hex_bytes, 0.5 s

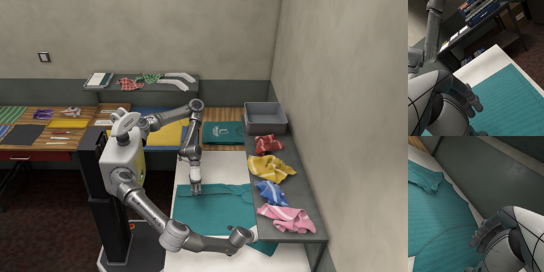R 286 1424 984, 21 96 16, 78 -26 57, 30, tips 15 28 134, 25 74 135, 6 74 135, -11 74 131. L -58 1369 1273, 1 99 -10, -11 10 99, 30, tips 15 -27 134, 25 -74 135, 7 -74 135, -11 -74 132. Base. Camera 1485, 0 61 80, 100 0 0

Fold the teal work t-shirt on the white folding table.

71E7ED89C8FD7E088CB64800800800800800800800800800800800800A3C4B294E7768138DDB63800800800800800800800800800800800800800800800
